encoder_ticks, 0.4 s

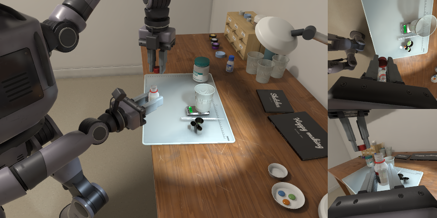R joints 55 -14 -81 74 -148 5 21, 358 332 149, 14 99 1, 99 -14 -1, 29. L joints 6 125 0 119 -56 79 133, 318 394 213, 0 -1 -100, 95 32 0, 22. Torso joints 272. Camera 791 -167 606, -50 63 -60, 78 63 0
2669,1884,1121,2891,360,2110,2289,29,2122,3470,2043,3404,1414,2949,3556,22,272

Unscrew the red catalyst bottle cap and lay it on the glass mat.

2668,1884,1122,2890,359,2109,2288,1,2170,3347,1869,3471,1229,2885,3396,0,272
